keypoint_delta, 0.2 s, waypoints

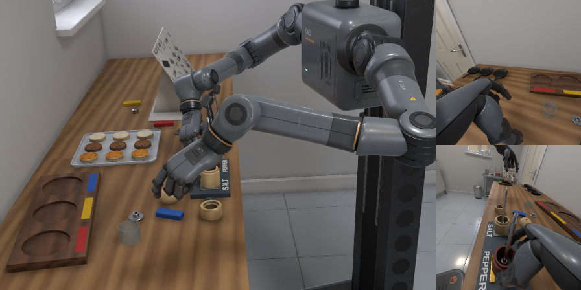R -70 704 1520, 41 90 -12, -41 6 -91, 33, tips 17 11 124, 26 76 125, 6 45 63, -14 43 56. L -118 565 1054, -25 89 38, 77 -5 63, 44, tips 17 -5 123, 27 -88 125, 6 -44 75, -13 -40 67. Base. Camera 1610, -2 41 91, 100 6 0

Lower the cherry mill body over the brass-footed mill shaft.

R500502500502499504498500496t500499500i500502500m500500500r500500500 L499500500504500503497501497t500500500i500500500m500500500r500500500 B500500500
